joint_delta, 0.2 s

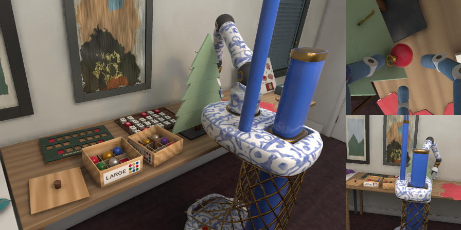R joints 19 51 -17 98 21 62 7, 395 -173 133, -32 32 -89, 50 -74 -44, 57, tips 0 -38 146, 31 18 146, -32 18 147. Torso joints 596. Base. Camera -538 944 707, 69 -59 -43, -63 -78 6

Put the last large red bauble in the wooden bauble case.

R497497501505501497502501t500500500i501500500m499500500 B500500500
